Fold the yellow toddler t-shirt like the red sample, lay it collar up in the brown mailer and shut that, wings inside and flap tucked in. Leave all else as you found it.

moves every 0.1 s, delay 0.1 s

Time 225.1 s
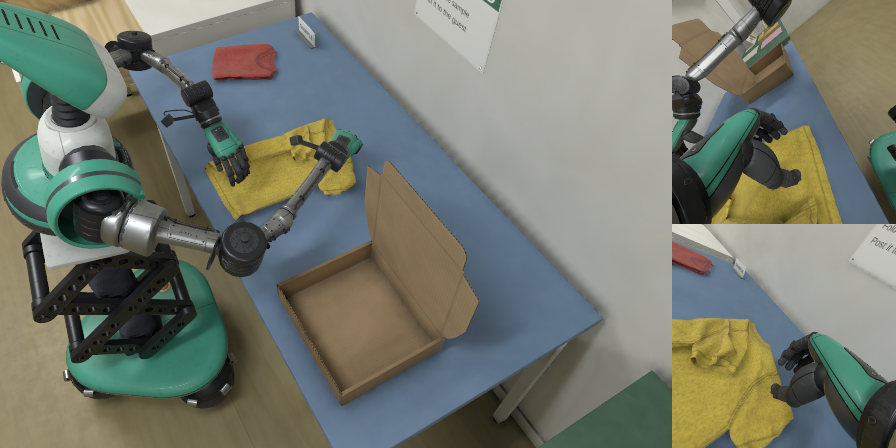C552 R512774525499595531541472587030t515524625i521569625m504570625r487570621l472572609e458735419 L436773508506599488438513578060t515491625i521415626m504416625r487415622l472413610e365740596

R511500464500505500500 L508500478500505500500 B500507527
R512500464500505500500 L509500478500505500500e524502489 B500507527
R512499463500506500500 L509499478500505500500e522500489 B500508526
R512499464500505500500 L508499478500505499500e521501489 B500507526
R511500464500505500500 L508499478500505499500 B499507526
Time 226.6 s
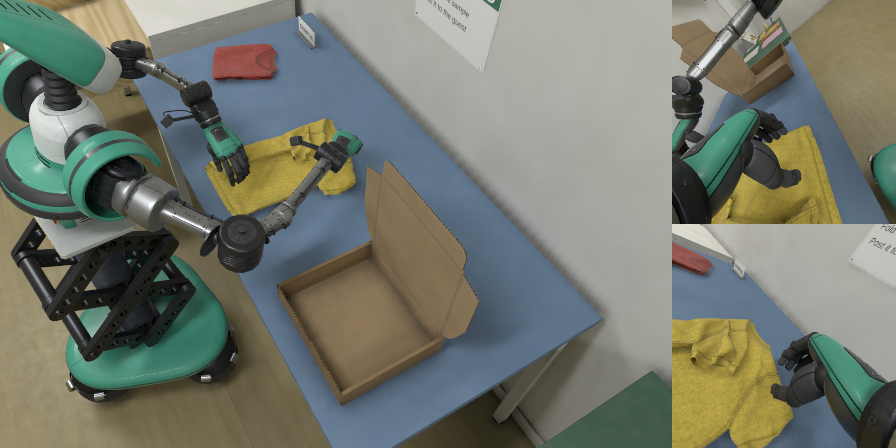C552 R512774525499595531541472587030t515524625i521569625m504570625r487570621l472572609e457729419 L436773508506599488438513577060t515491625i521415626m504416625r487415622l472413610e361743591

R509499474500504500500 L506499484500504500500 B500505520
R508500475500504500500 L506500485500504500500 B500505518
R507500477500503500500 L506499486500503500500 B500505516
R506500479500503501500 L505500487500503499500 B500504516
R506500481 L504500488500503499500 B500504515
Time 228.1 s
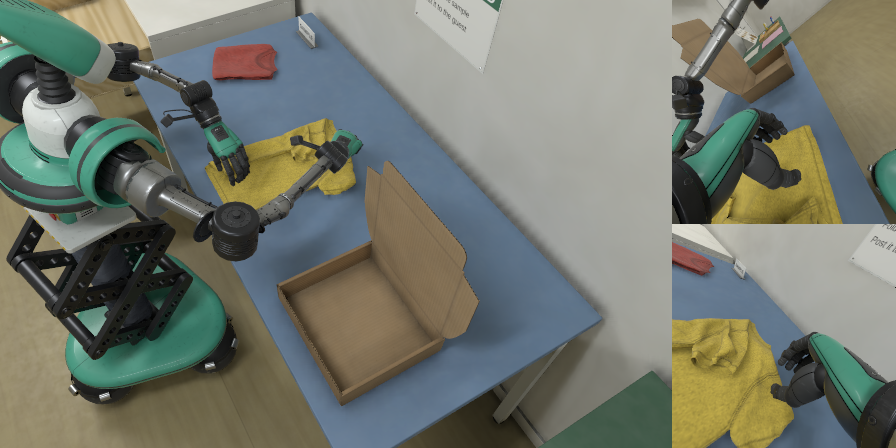C552 R512774525499595531541472587030t515524625i521569625m504570625r487570621l472572609e455723422 L436773508506599488438513577060t515491625i521415626m504416625r487415622l472413610e357742588

hold
R501500498499497499500t500501499i500499500m500499500r500499500l500499500 L501500497m500501500r500501500
R501500496497494499500 L502500494501501500500t500494500i500506500m500507500r500507500l500506500
R501500495496490498500 L503501490502502501500t500489500i500511500m500512500r500512500l500511500
R501500494495487498500 L504502488502502501500i500511500m500512500r500512500l500510499
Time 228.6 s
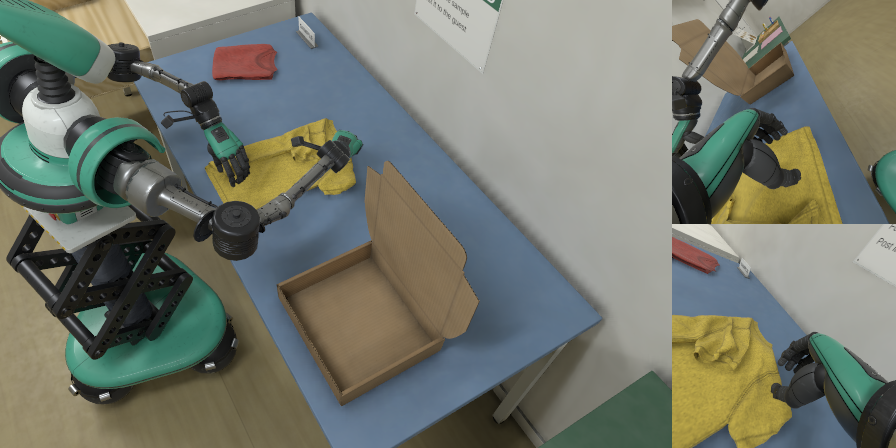C552 R512774524498596528533475591028t515525624i521569625m504569625r487569621l472571609e456724423 L437773506506599489439512578050t515486625i521421626m504422625r487421622l473419610e359742586

R502500492495485497500 L504503487502502501500t500490500i500511500m500505500r500507500l500509499
R502501492494484497500 L504504487503503501500t500497500m500505500r500505500l500504500
R501502492493483497500 L504506486503503501500t500496500r500503500l500504500
R501503493493483497500 L504507486502503501500t500497499i500503499m500502499
R501504492493483497500 L504508487502503501500t501487497i500507498m500504499l500502500e511492491
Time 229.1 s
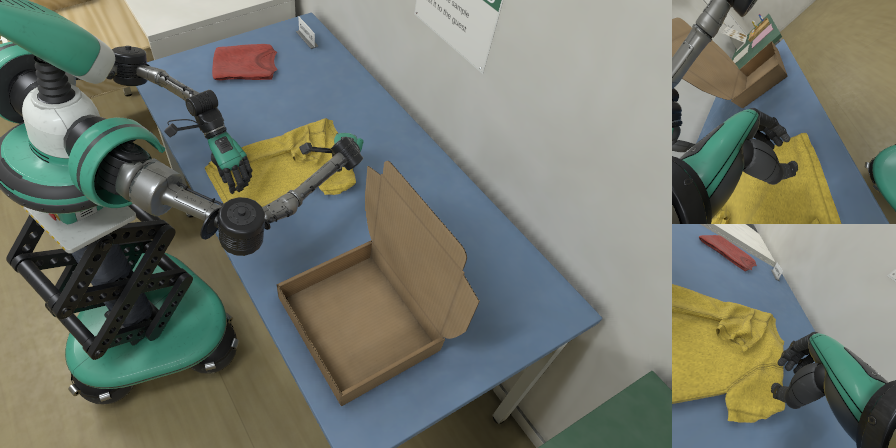C552 R513775520497599516505484599028t515525624i521569625m504569625r487569621l472571609e458727428 L439776499503600494442507581031t515477625i521432626m504431625r487430622l473428609e365741580

R500506492493484497500 L503509487503503501500t500498500i500500499m500501500e512486493
R500509492493484497500 L503511487503503500500i500498500e511490491
R500513492493484497500 L503515488502502501500i500496501e509499489
R500518495494486498500 L502518490502502501500
R499522497496489498500 L501521494502502501500
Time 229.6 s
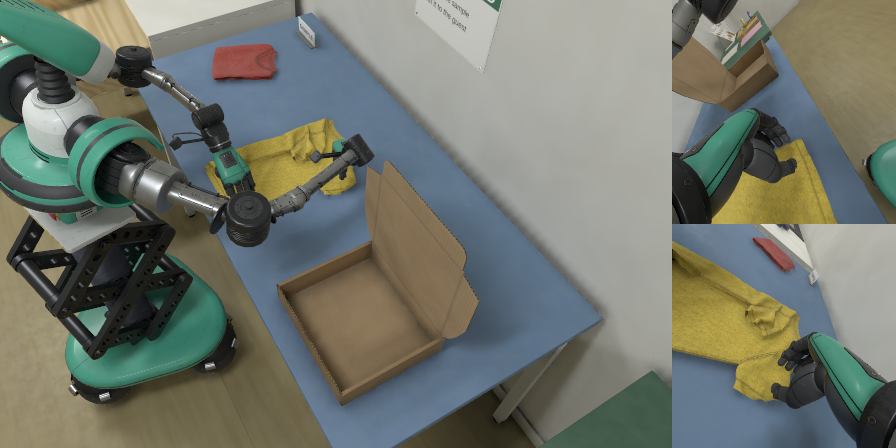C552 R513781515499600504477496597028t515525624i521569625m504569625r487569621l472571609e461730436 L440783493501600498446502584028t515474625i521432625m504432625r487431622l473429609e370738575

R499522499498494499500 L501519498
R500518499 L500516499
R500510500 L499509500
R500503500 L499503500
Ri500499500r500498500l500498500
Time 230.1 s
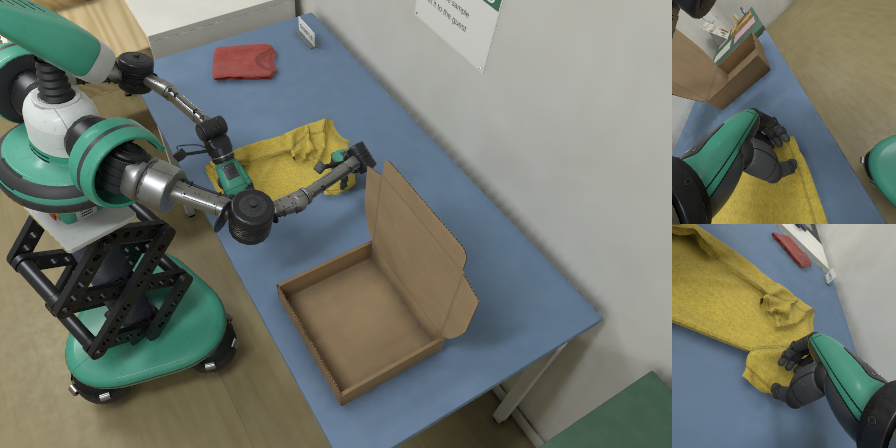C552 R513788515499600502472498596028t515525624i521569625m504569625r487569621l472571609e461732438 L441789493501600499447501585028t515474625i521432625m504432625r487431622l473429609e370741574

Rt500506499i500496499m500499500r500494500l500495500 L500500500
Rt501511497i500494498m500497499
R499501500t501513497i500493498m500496499l500496500 L500501500
R499503500t501507498i500496499r500498500 L500503500
R500504500t500500501i500500501m500499500l501498500 L500504500
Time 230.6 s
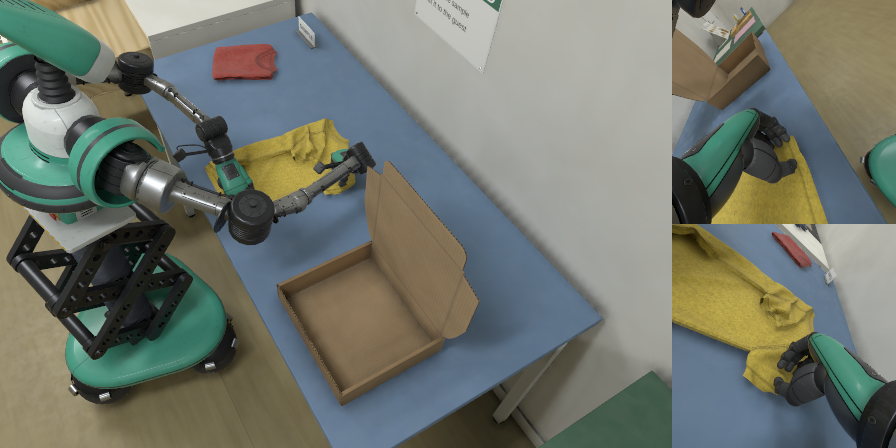C552 R513789515499600502472498596013t516536621i521562623m504566624r487563621l472566609e461732438 L441790493501600499447501585028t515474625i521432625m504432625r487431622l473429609e370741574

R500504500t499496502r500498500l501498500 L500504499
R500504500t499495502m500500501r500498500l500498500 L499504499
R499504500r500497500l500498500 L499504500
R499504500t500497501l500498500 L500504500
R500504500l500498500 L500504500
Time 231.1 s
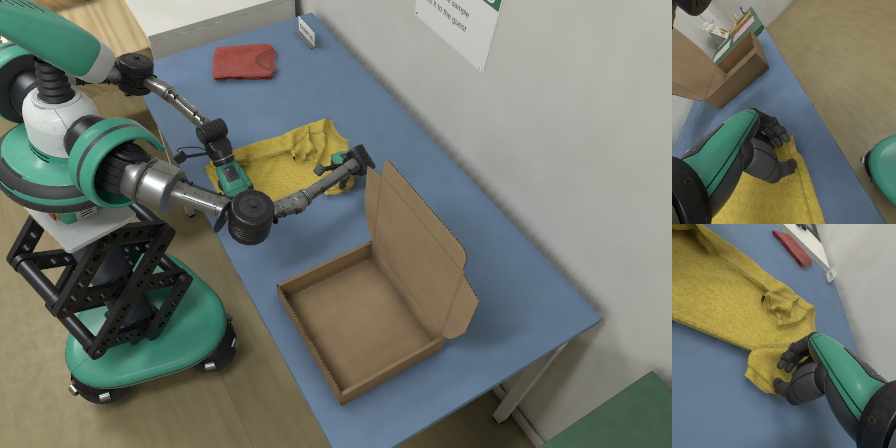C552 R513790515500600502472498596015t515533623i521562624m504564625r487560621l472563609e461733438 L441791493501600499447501585028t514474625i521432625m504432625r487431622l473429609e369742573

Rt500497501i500501501
R500505499
Rt500497501m500500501r500499500
Rl500499500 Lt502501500
hold
Rr500499500
Rt500499500i500501500m500499500 Lt501498500i500502500m500503500r500503500l500503500
Rt500504500i500498500 Lt501496500i500505500m500505500r500505500l500505500
R500504499t501507498i500497499m500498499 Lr500505500
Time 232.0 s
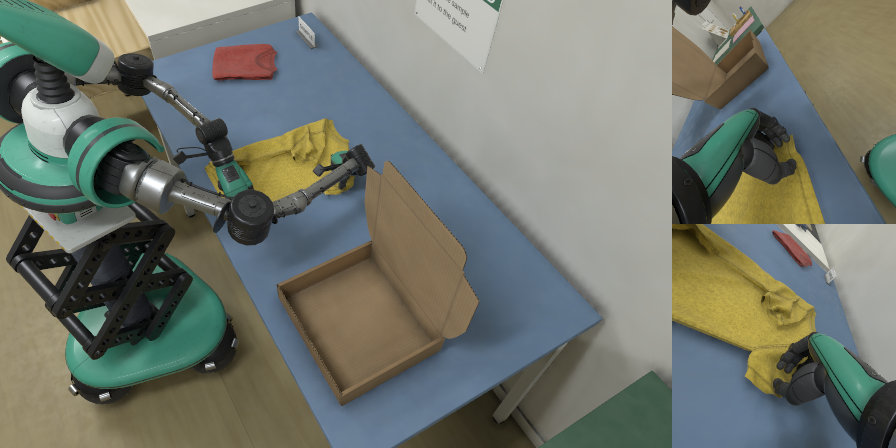C552 R513790515500600503472497596015t515532623i521561625m504563625r487558621l472560609e461733438 L441791493501600499447501585028t514474624i521432625m504432625r487431622l473430609e370742573

Ri500497499 Lt501496500i500505500m500505500r500505500l500505500
R501504499t501506499i500497500m500498500r500499500l500499500 Lt501496500i500505500m500505500r500505500l500505500
R501504499i500498500 Lt501496500i500505500m500505500r500505500l500505500
R501504499499500500500t500502500 Lt501496500i500505500m500505500r500505500l500505500
Rt500502499i500497499m500498500r500498500l500498500 Lt501496500i500505500m500505500r500505500l500505500
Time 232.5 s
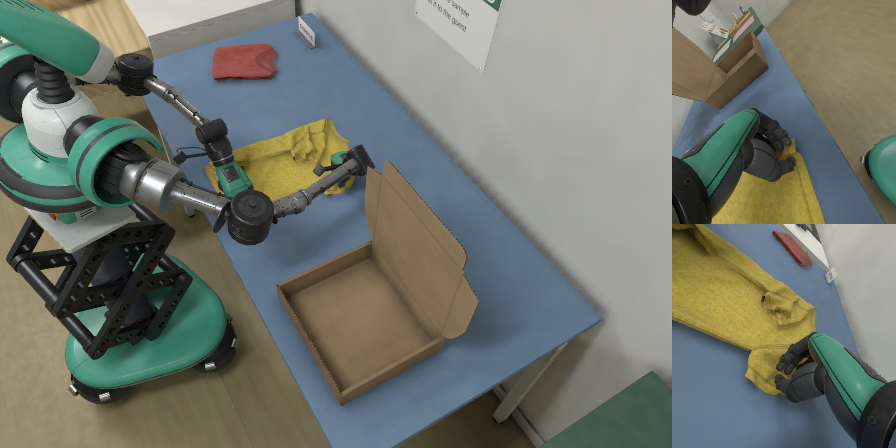C552 R513790515500600503472497596004t516540622i521558624m504561624r487557621l472559609e461733438 L440791493501600499447501585014t514470624i521440625m504441625r487440622l473438609e370742573

Rt500502499m500498500 L501504500t501496500i500505500m500505500r500505500l500505500
Lt500495500i500505500m500505500r500505500l500505500
R500505499 Lt500495500i500506500m500505500r500505500l500505500
Lt500495500i500506500m500505500r500506500l500505500
Lt501494500i500507499m500506500r500506500l500505500
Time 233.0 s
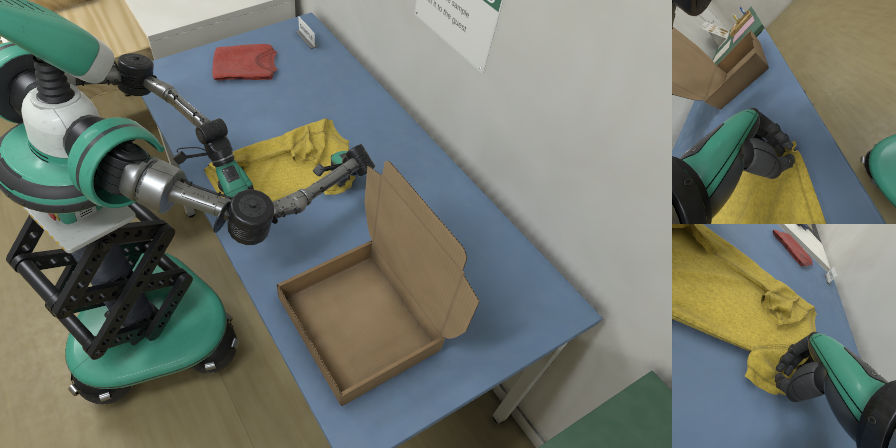C552 R513791515500600502472498596002t516540622i521556624m504558624r487556621l472558609e461733438 L441791493501600499447501585004t514466625i521447626m504448626r487448622l472446609e370742573

Rt500502500 L500504501t501496499i500504499m500502499l500504500
Rr500499500l500499500 Lt501490498i499506498m501503499
Lt502486496i499509497m501504498
Ri500498500m500499500
hold
Rt500502499
Rt500503499r500499500l500499500
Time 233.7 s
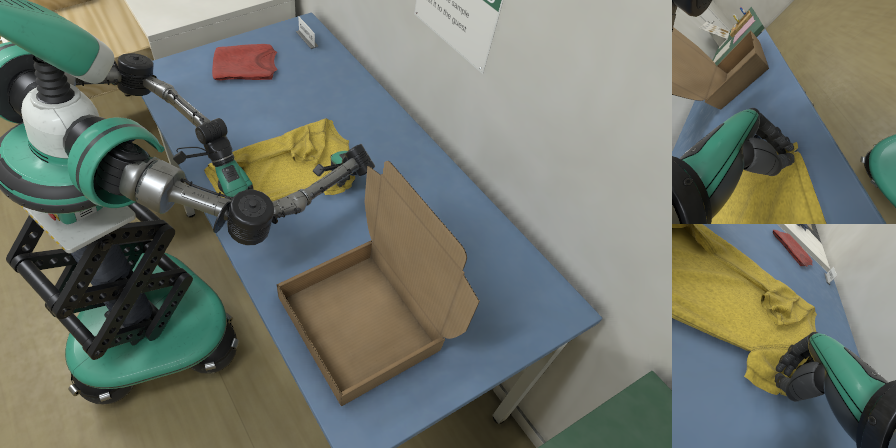C552 R513791515500600502472498596001t516541622i521556624m504558624r487554621l472556609e461733438 L441791493501600499447501585000t515465625i521449626m504450626r487453622l472451609e370742573

Rm500499500
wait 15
R500502499498500500500t500507498i499495499m500498500 L500502501499500500500t502481494i499511496m500506497
R500498499497500499500t501509497 L500500501497500499500t502479493i498512495
R500493501496500498500i500494498m500497499 L500497502495500498500t502479492
R499488503495500498500t501509497i500493498r500498500l501499500 L499494502495499497500t502478492i498512495m501507497
R497484506495500497500m500498499 L499493503494499497500
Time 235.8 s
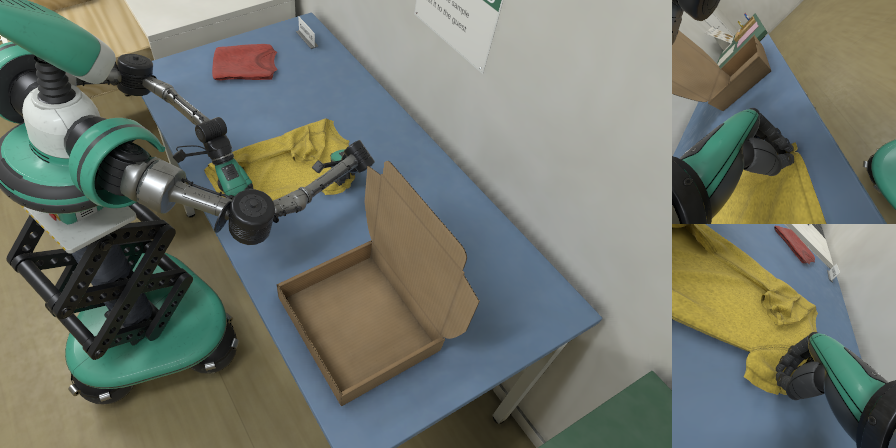C552 R513789515501600498473502596000t516544621i521556625m504555624r487554621l472556609e461732438 L441790493503600495447506585000t514465625i520450625m503450626r487453622l472451609e368744575

R495483508494499497500m500498500 L498492503493500496500
R495484509494499497500t501508497i499492497l500499500 L498493504492500496500
R494485510494500497500r500499500l500499500 L498493504493500496500
R493487511494500497500m500498500l500498500 L498494504493500496500
R493488512494500497500i500491497 L497495504493500497500
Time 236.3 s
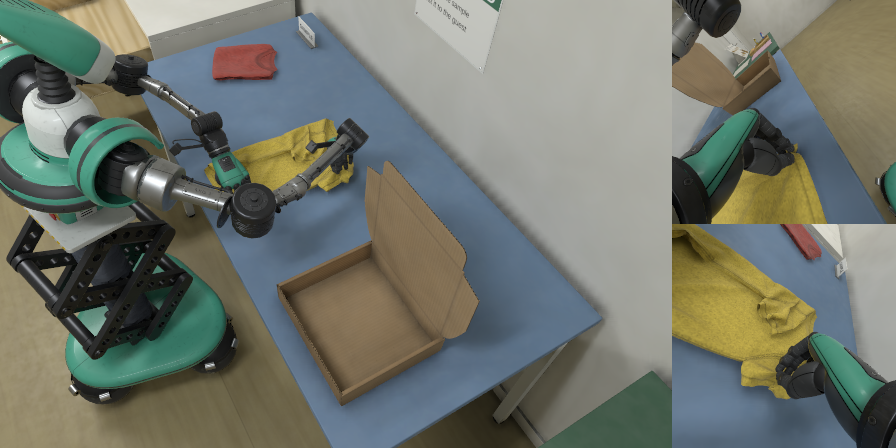C552 R510780520507599487473514595000t516545622i521556625m504554624r487552621l473554609e463730441 L440786494510598482448521583000t514465625i522451625m504450626r487453622l472451609e362748580

R493490512495500497500 L497497504494500497500
R494492512497500497500t501509497m500498499r500499500 L498498504496500498500
R494495509497500498500m500497499 L499498503497500498500
R496497506 L499499502497500499500
R498499503i499493497r500499500l500499500
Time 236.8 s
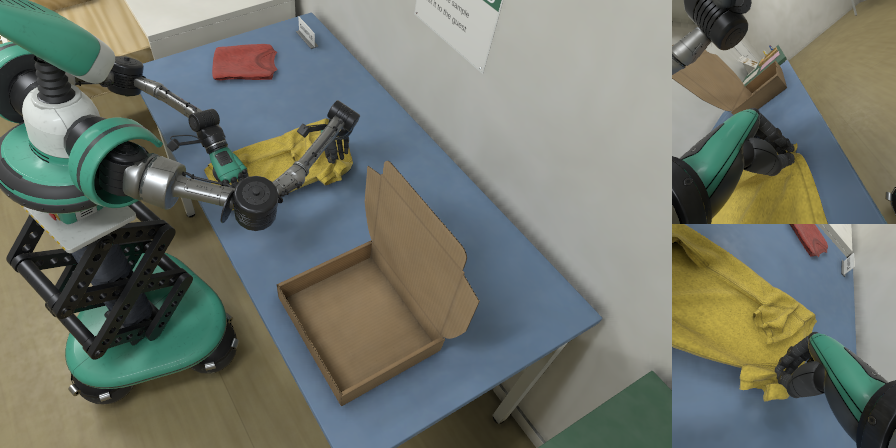C552 R508777524510598481473521594000t515546621i521554625m504554625r487551621l473553609e464729445 L439785496514596475449529581000t514465625i522451625m504450626r487453622l472451609e358750582

Rt502508497i499492497 L499500500
hold
Rm501497499
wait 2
R499497502499500499500 L499498501499500499500
R497494504t501509496m500496498 L498496503498500498500
R495490507498500498500 L497493505497500498500
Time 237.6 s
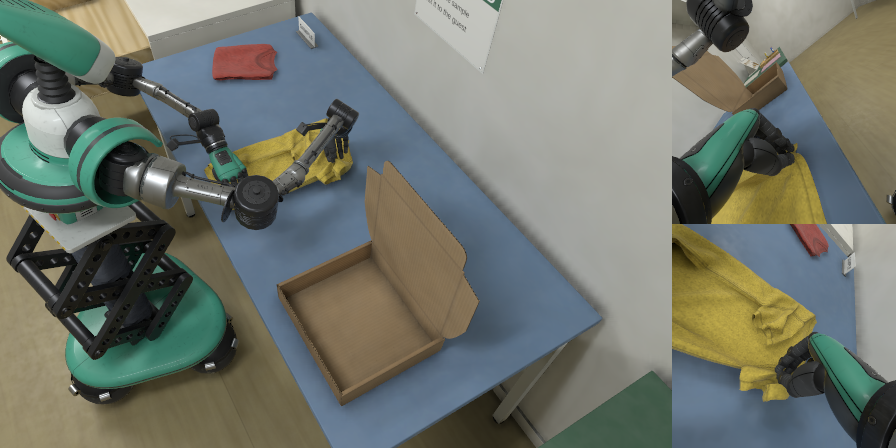C552 R507777525511597480474522594000t515546622i521554625m504554625r487550621l473552609e464729446 L439785496514595474449530581000t514465625i522451625m504451626r487453622l472451609e357751582

R494488510496500498500 L496491507495500497500
R492487514495499497500 L495489509494500496500
R490489517495499496500 L494490511493500495500
R488491519494500496500 L493492511492500495500
R488494520493500496500 L493493511491500496500
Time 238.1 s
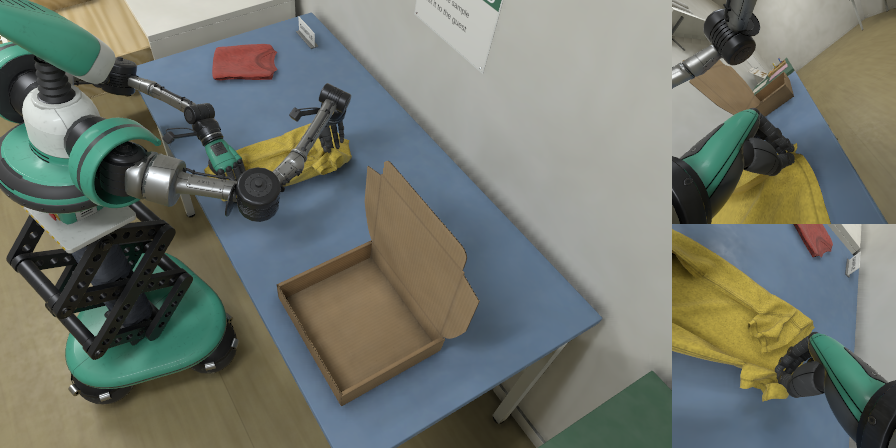C552 R504771530515595474474529592000t515546622i521554625m504554625r487550621l473552609e465728451 L437780500520592466451540578000t514465625i522451625m504451626r487453622l472451609e351754586

R488496521493500496500 L493495511492500496500
R488498521494500496500e501495522 L494496510492500496500e482509504
R487500520494500496500 L495499509492500496500
R488501520494500496500 L495500509493500496500
R488505520494500496500 L495503508493500496500
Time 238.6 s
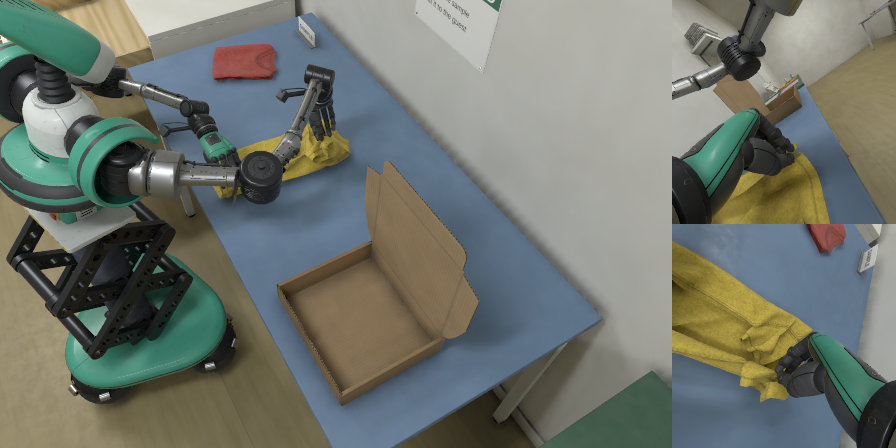C552 R498770541522590462477542588000t515546622i521554625m504554625r487550621l473552609e466726465 L434778505527583452455555570000t515465625i522452625m504451626r487453622l472451609e340761588

R489509519494500496500 L496504507493500496500
R489513517494500496500 L497507505493500496500
R490514516495500497500 L499509503494500496500
R492515513496500498500 L499510502495500497500
R493515510497500498500 L500509500
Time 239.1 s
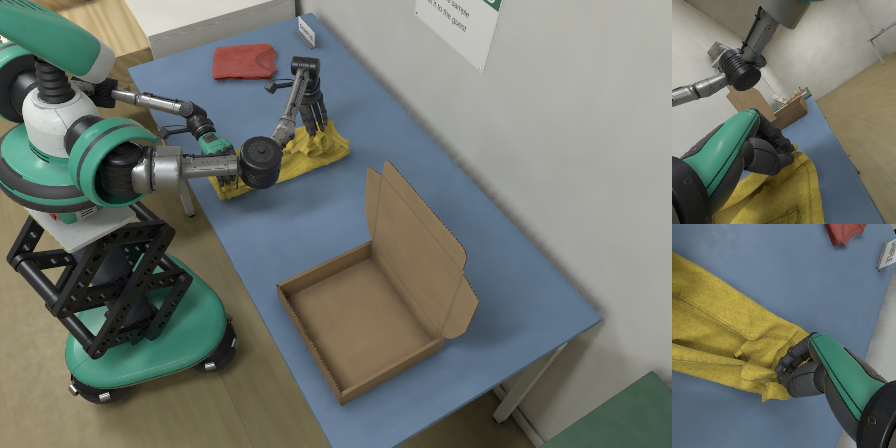C552 R493774550526585454479552583000t515546622i521554625m504554625r487550621l473552609e464727474 L433780507532576444459565564000t514464625i522452625m504452626r487453622l472451609e334767585

R495513507 L500508500498500499500
R497510505 L500506500
R499506502 L499504500499500500500
R499502501
hold
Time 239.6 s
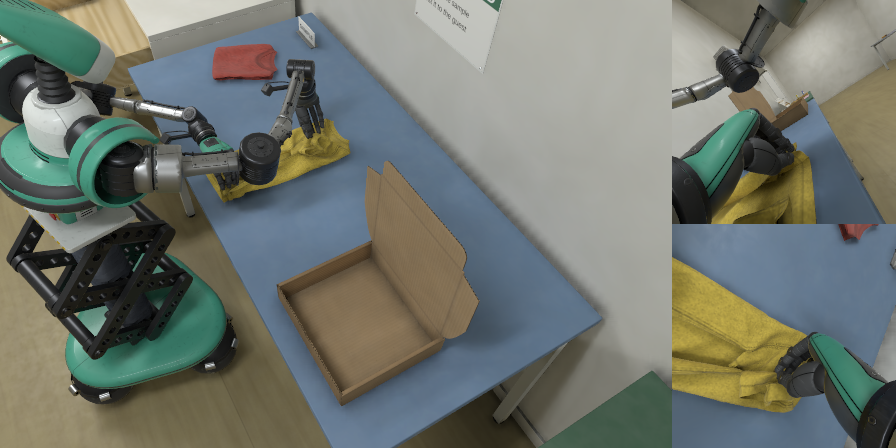C552 R492780553528583451480554582000t515546621i521554625m504554625r487550621l473552609e463729478 L433784507533573441460568561000t514464625i522452625m504452626r487453622l472451609e332770582

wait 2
R500500500
L500500500
R499502501499500500500 L500502500
R498504502 L500503500
R498506503 L499504501
R498507503 L499504501
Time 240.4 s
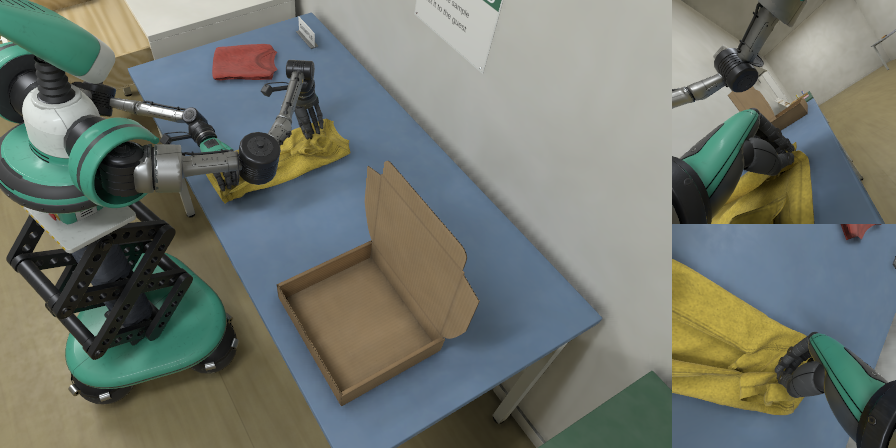C552 R491782554528583451480555581000t515546621i521554625m504554625r487550621l473552609e462730479 L433785508533573441460568561000t514464625i522452625m504452626r487453622l472451609e331771581

R498507504 L499505501
R498507504 L500505501
R498506503 L500504501
R499504502
L500501500
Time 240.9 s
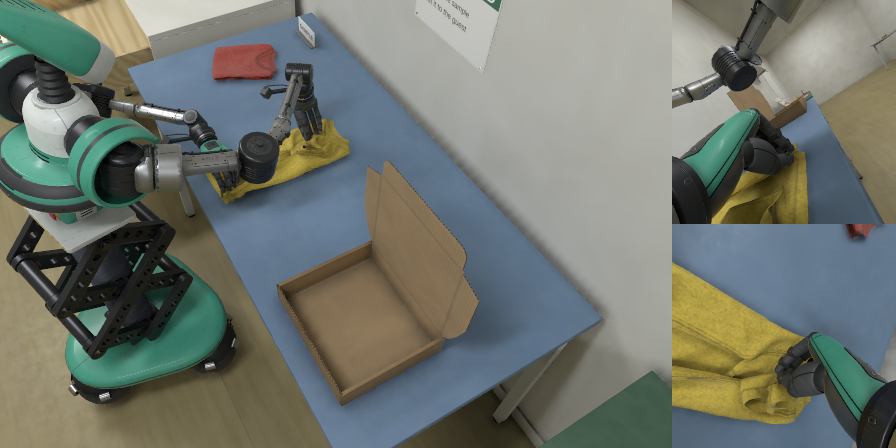C552 R490785556528583451480555581000t515546621i521554625m504554625r487550621l473552609e462731481 L432787508533573441460568561000t514464625i522452625m504452626r487453622l472451609e331772580

hold
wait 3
Rt501505498i499494498m500499499r500502500l499502501 L499499500t502482494i498507497m500502498r500498500l499498500
R499499500t501493501i500503500m500506500r500509501l499508501 L499498500t501495497i499495500m500492499r500493500l499493501
R499498500t500482503i500512501m500513501r500517501l499515501 L500498500t501508499i500483501m500484500r499482500l499482501
Rt500479503m500513501r501513500l500517500 L500498500t501512499i500480500m500479501r500480500l500479500
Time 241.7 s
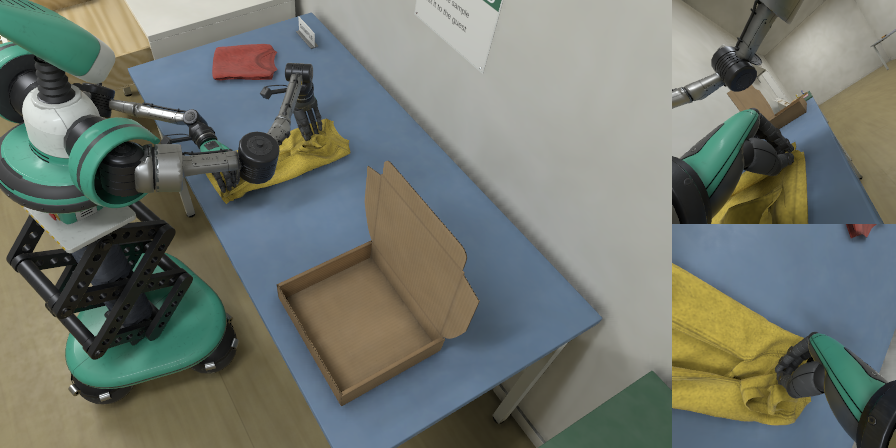C552 R490785556528583451480555581003t515540623i521557625m504559625r487558622l472559610e462731481 L432787508533573441460568561003t514464624i521447626m504445625r487446622l471443610e331772581

R500498500i500512500m500510500l501512499 L500498500t501513500i500482499m500487500l501485499
R500498499m500505500r500506499l501506499 L500498500i500490499m500493500l501494499
R500497500t500497500 L500498500t500502500i500497500r500497500l501498499
Rl500501500 Lm500499500r500499500
Ll500499500
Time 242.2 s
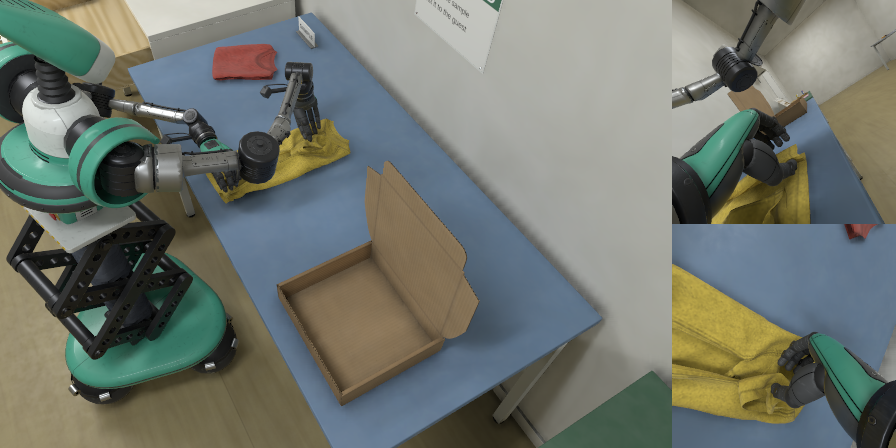C552 R490784556528583451480555581029t515525624i521569625m504569625r488569621l472571609e462731481 L432786508533573441460568561031t515476624i521430625m504431626r487430622l473428609e331771581

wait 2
R500496500502500501500t500497500i500503500m500502500r500503500l500503500 L499496500502500501500t500503500i500497500m500497500r500497500l500497500
R499492500505500503500t500492500i500508500m500508500r500508500l500508500 L499493501505500503500t500509500i500491500m500491500r500491500l500491500e506485514
R499488500509500505500t500486500i500513500m500513500r500513500l501511500 L499490501509500505500t500514500i500486500m500486500r500488500l500488500e511476520
R499487500511500506500t500487500i500512500m500512500r500512500l500512500 L499488501512500507500t500512500m500488500r500488500l501491500
R501486499512500507500m500508500 L499488499514500508500i500493500
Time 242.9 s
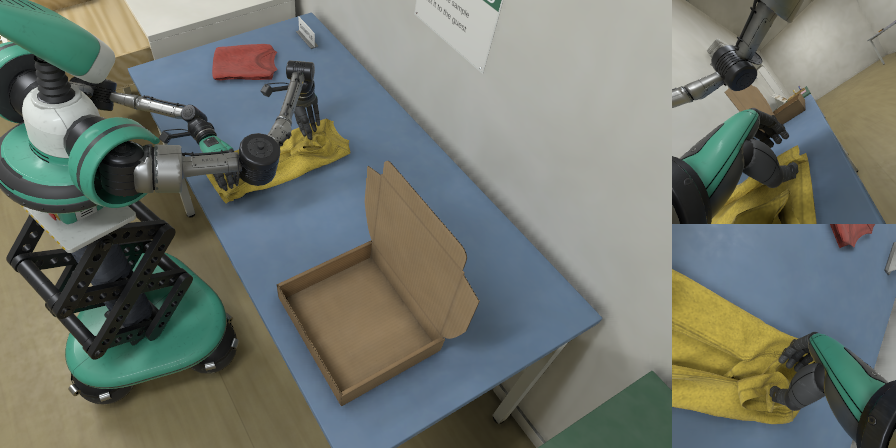C552 R490782556525587457478549585044t515518624i521576625m504577625r488577621l472579609e463730478 L432784509531578446458562566046t515483624i521422625m504423625r487422622l472420609e333766585

R501487497512500508500 L501488498514500508500l500497500
R502489496513500508500e504500478 L502489497515500508500
R503489495513500508500 L502490497515500509500
R504490494513500508500 L502491497515500509500
R503492494513500508500 L503493497515500509500
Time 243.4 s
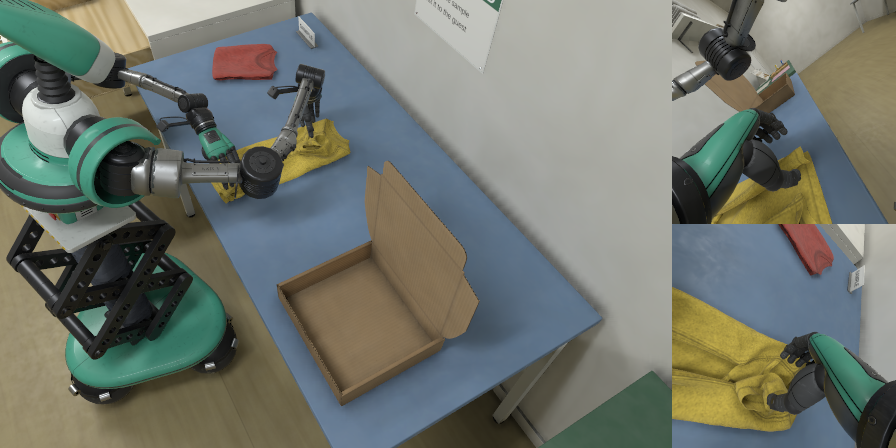C552 R490775556512597479473523593060t515509624i521584625m504584625r487585621l472587609e465731466 L432779509517594470450535579060t515490624i521416625m504416625r487415622l473413609e347748592

R503493494513501508500 L504494497515500508500
R503495494513501508500 L504495497515500508500
R504497493514500508500 L504496496515500508500
R504498492514500509500 L504497496515500508500
R505499491514500509500 L504498496515500509500
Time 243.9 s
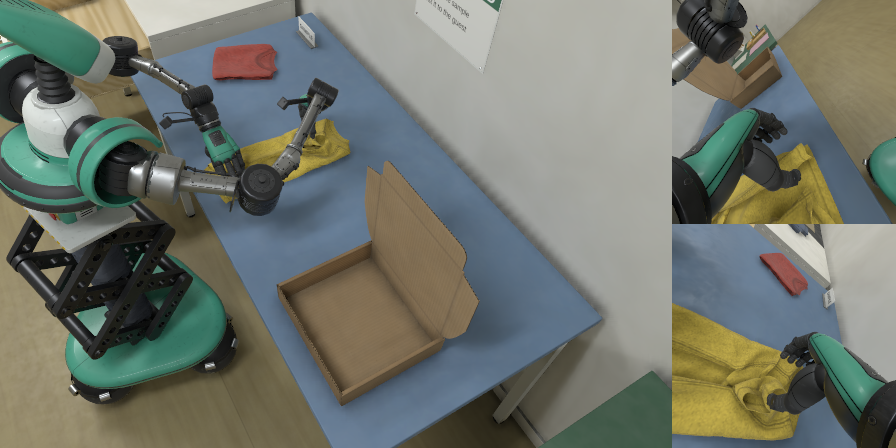C552 R491773554500600500472500596060t515509624i521584625m504584625r487585621l472587609e464734457 L434777508504600493447509584060t515490624i521416625m504416625r487415622l473413609e358738589

R506500490514500509500 L504498496515500508500
R506500491514500508500 L504499496513501507500
R505500492512500507500 L504499497511501506500
R503500493509500505500 L503500498509500505500
R502500495506501504500 L502499498507500504500e510488489
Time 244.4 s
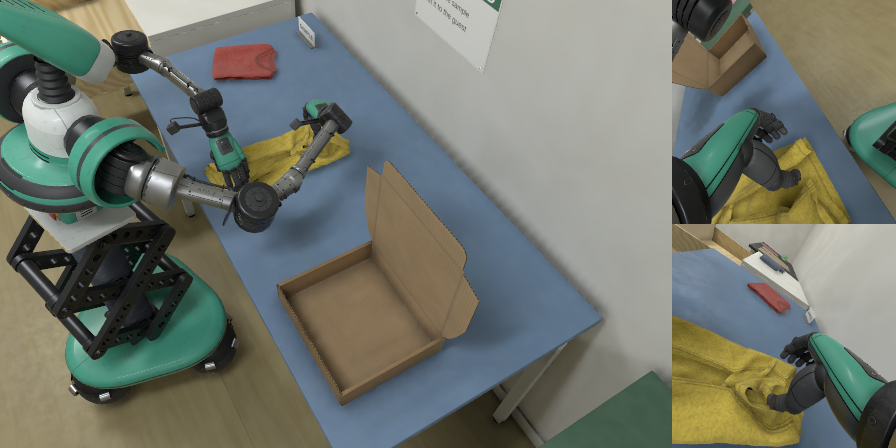C552 R493772550486596526474471592060t515509624i521584625m504584625r487585621l472587609e462739448 L435776507490598518448479583060t515490624i521416625m504416625r487415622l473413609e371727578

R501500498
hold
hold
hold
L500500500
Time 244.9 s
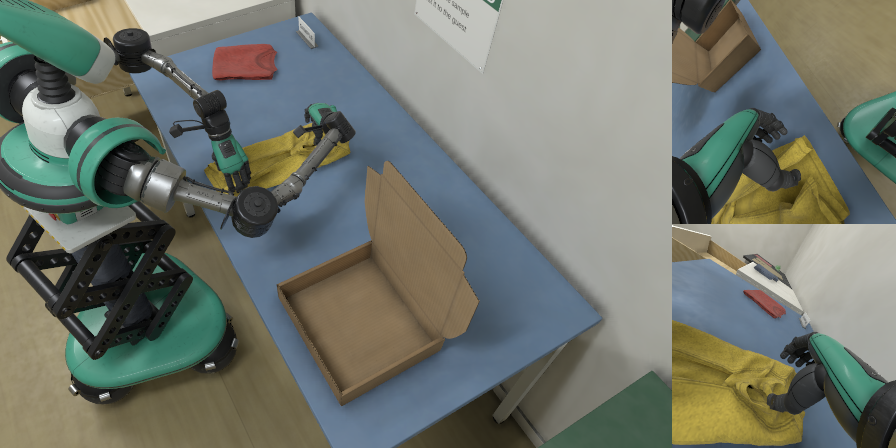C552 R494772549484594530475467591060t515509624i521584625m504584625r487585621l472587609e461739447 L436776507487597522448474582060t515490624i521416625m504416625r487415622l473413609e372725576

hold
R499500500 L500501500
R498499500
hold
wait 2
R502502498501499500500 L499501499
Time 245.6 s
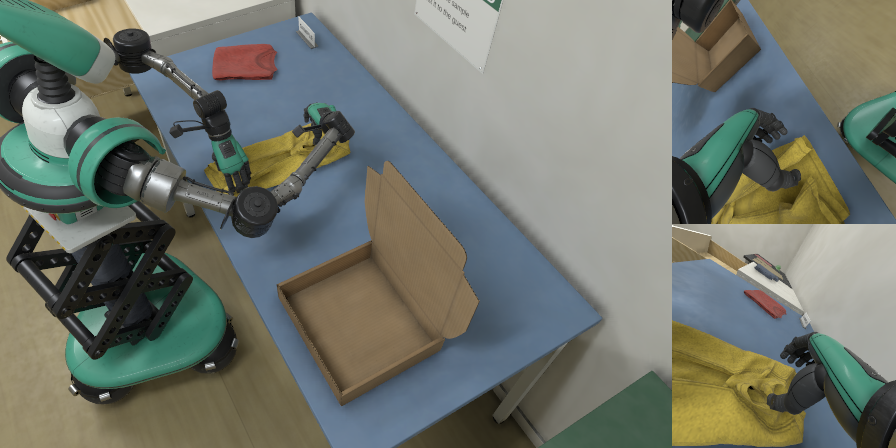C552 R493772549484594529475467591060t515509624i521584625m504584625r487585621l472587609e461739447 L436776507487597522448474582060t515490624i521416625m504416625r487415622l473413609e372725576

R504503496 L499502498501500500500
R507505494502500501500 L498504497502500501500
R508507493503500502500e499500497 L497505496502500501500
R508511492504500502500 L497507496503500501500
R507512493504500502500 L497508497503500501500
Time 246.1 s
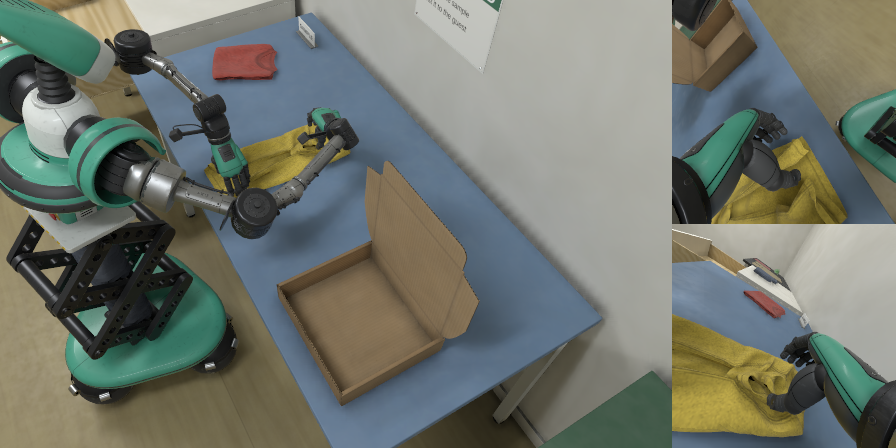C552 R496775547482593533475463590060t515509624i521584625m504584625r487585621l472587609e461740447 L435778506486596524449472581060t515490624i521416625m504416625r487415622l473413609e373725575

R504515496503500502500 L498509499503500502500
R501515499502500502500 L498510500502500502500
R498514502 L498509502502500502500
R497511505501500500500 L497507504502500501500
R494506509501500500500 L496504506
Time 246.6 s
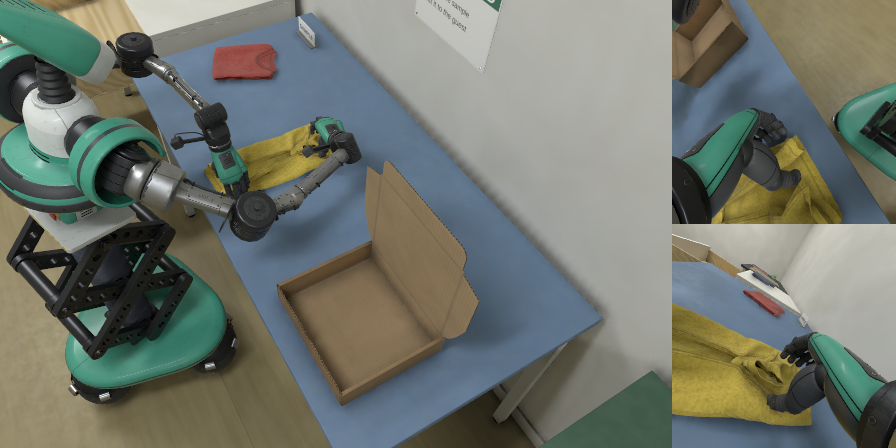C552 R497782546479591537476459588060t515509624i521584625m504584625r487585621l472587609e460744448 L434783506483594529450466580060t515490624i521416625m504416625r487415622l473413609e374726573

R491502512 L495502508501500500500
R490499514 L495500509
R491499514 L495500509
R491498514 L495500509
R490498514 L495500508
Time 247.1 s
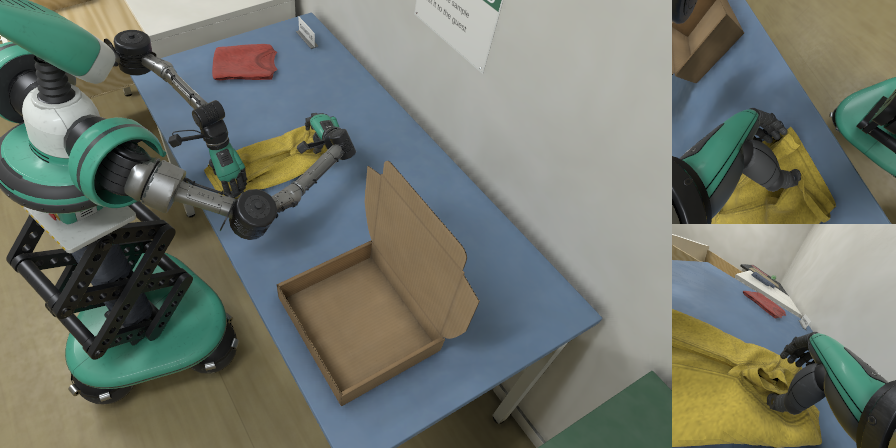C552 R494783552479591537476459588060t515509624i521584625m504584625r487585621l472587609e460745450 L431784510483594530450466579060t515490624i521416625m504416625r487415622l473413609e372726576

R490498514 L495500509
R490498513 L494499509
R490498513 L494499509
R490498514 L495499509
R489498514 L495500509e494497507
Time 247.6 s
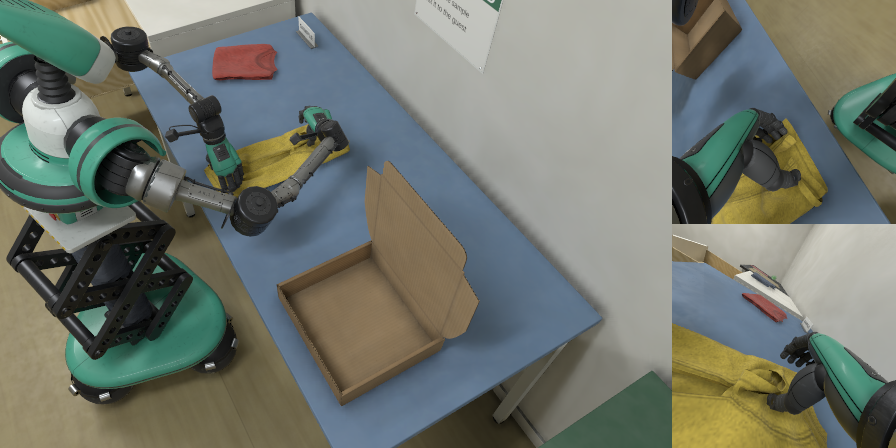C552 R489782559479591537476459588060t515509624i521584625m504584625r487585621l472587609e460746453 L429784515484594530450466579060t515490624i521416625m504416625r487415622l473413609e369727581

R489499513 L495500509e494496508
R489499513 L494500509
R489500512e501499505 L494501509
R491499512 L495500508
R492499510 L496501507
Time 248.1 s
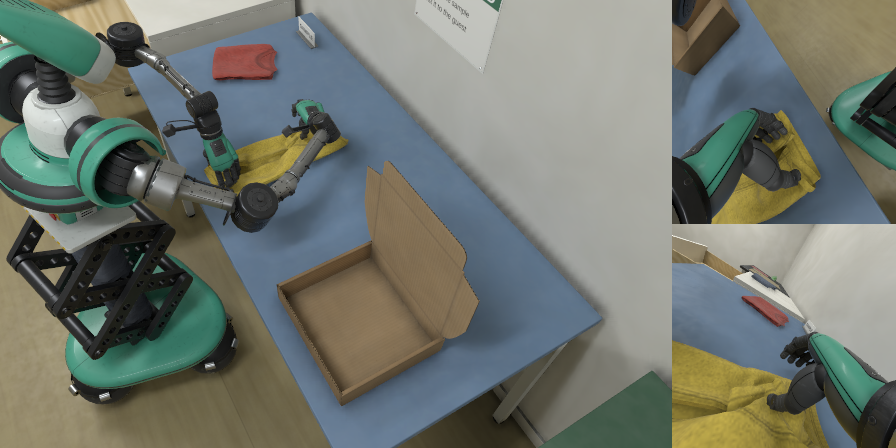C552 R483782567479591537476459588060t515509624i521584625m504584625r487585621l472587609e460746457 L426784520484594530450466579060t515490624i521416625m504416625r487415622l473413609e365726585

R493500507 L497501505
R495500505 L498500504
hold
hold
R500499500
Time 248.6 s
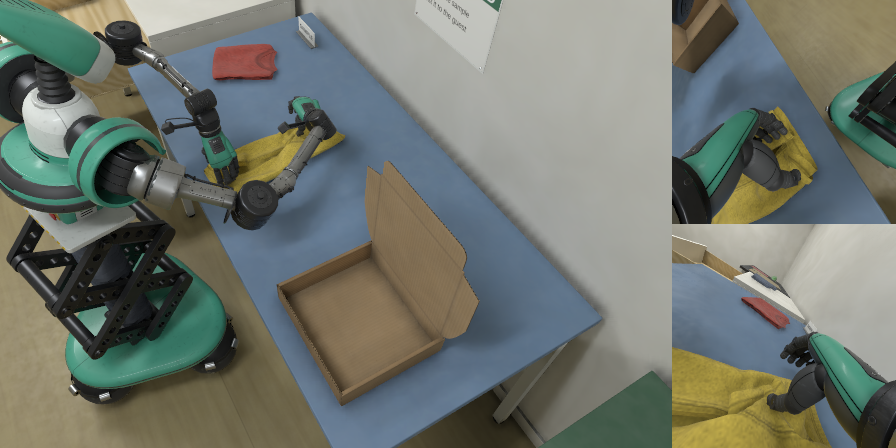C552 R481782569479591537476459588060t515509624i521584625m504584625r487585621l472587609e460747458 L425784522483594530450466579060t515490624i521416625m504416625r487415622l473413609e364726586

hold
L499500500
hold
R500495500t500507500i500494500m500494500r500494500l500495500 L500495500t500493500i500505500m500506500r500505500l500505500
R500487500t500512500i500488500m500489500r500489500l500489500 L500487500t500487500i500511500m500511500r500511500l500511500
R500481499499501500500t500513500i500488500m500488500r500488500l500489500 L500480502498498498500t500487500i500512500m500512500r500512500l500511500
R500480499498503500500t500511500i500488500m500488500r500488500l500489500 L500478505495495496500t500490500i500511500m500511500r500511500l500510500
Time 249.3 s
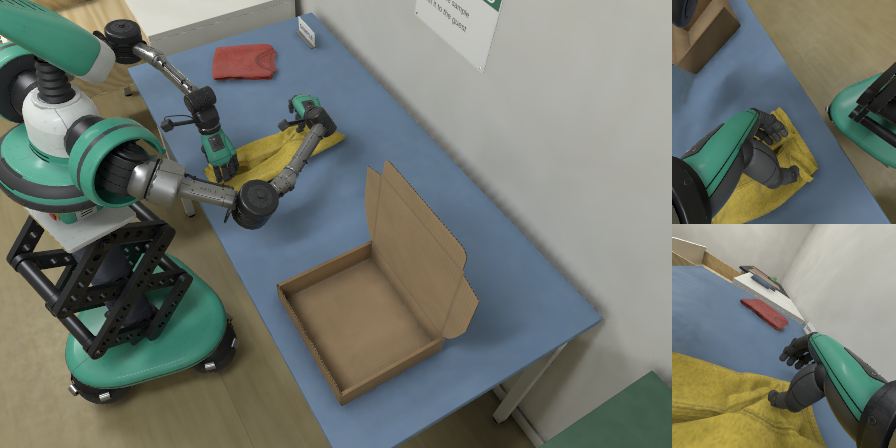C552 R481778569479591537477459588041t515519625i521574625m504575626r487575621l472577609e461745458 L425780522484594529449467579040t515480624i521425626m504425625r487424622l473423609e363724587

R502484498496505499500t500510500i500488500m500488500r500488500l500488500 L503479513492492493500t501494499i500504499m500502499r500506500l500505500
R505488495495506499500t500510500i500490500m500489500r500490500l500489500 L506482521491490492500t500502500i500502500m500502500r500502500l500501500
R507491493495506499500t500509500i500495500m500494500r500495500l500495500 L508486527490490491500t500499500i500502500m500502500r500502500l500501500
R507494492495506499500t500504500i500497500m500497500r500497500l501497500 L510489529489489491500t500491498i500507499m500504499l500501500
R507496493495506499500t500502499m500498499 L511493529490488491500t500500501i500501500m500502500
